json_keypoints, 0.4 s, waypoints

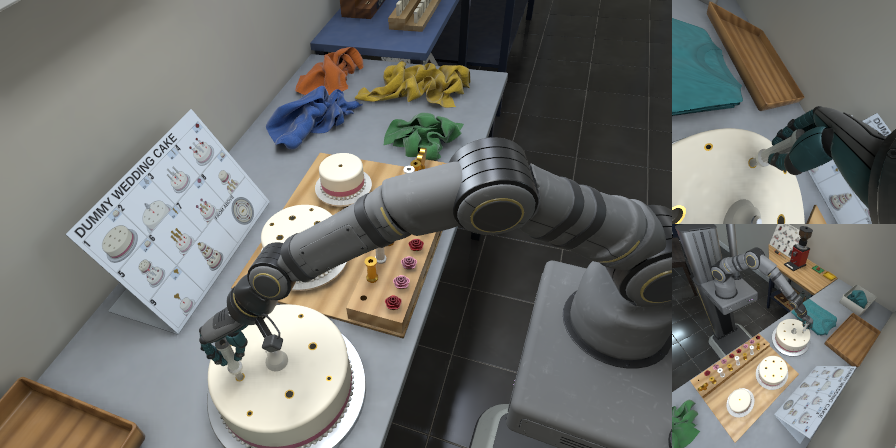R 606 259 168, 2 3 -100, 90 44 3, 10, tips 13 27 104, 20 49 106, 5 51 105. Base. Camera 183 552 902, 37 -60 -71, -90 -42 -11
{"arm": {"points": [603.4, 255.4, 288.2, 592.5, 252.6, 167.8, 619.4, 266.0, 168.8], "thumb": [12.5, 27.1, 104.4], "index": [20.0, 48.8, 105.7], "middle": [4.8, 50.9, 105.0]}, "base": [0.0, 0.0, 0.000]}

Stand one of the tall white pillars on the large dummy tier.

{"arm": {"points": [604.0, 254.9, 255.3, 597.6, 254.5, 135.1, 615.5, 263.4, 135.8], "thumb": [14.6, 40.4, 100.3], "index": [18.3, 41.1, 102.8], "middle": [4.7, 45.2, 102.8]}, "base": [-0.1, -0.1, 0.000]}
